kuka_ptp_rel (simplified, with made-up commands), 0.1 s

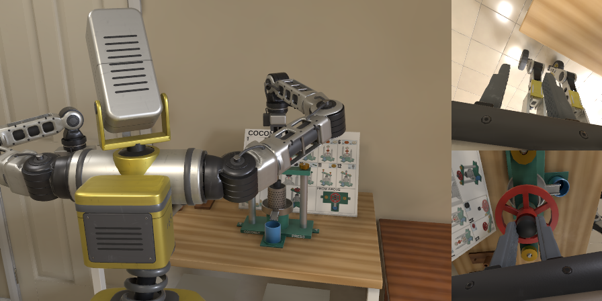R joints 114 50 -102 79 -76 99 -62, 499 -316 279, 0 0 -100, -100 -2 0, 25. L joints 104 72 -90 128 102 -97 -118, 331 270 217, 0 0 -100, 9 -100 0, 44. Torso joints 462. Base. Camera -911 -293 720, 95 10 -30, 9 -100 -3

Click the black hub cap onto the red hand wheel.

R: PTP_REL {A1 -0.07, A2 -0.08, A3 0.00, A4 -0.03, A5 -0.01, A6 -0.06, A7 0.05}
R: GRIP(15.6)
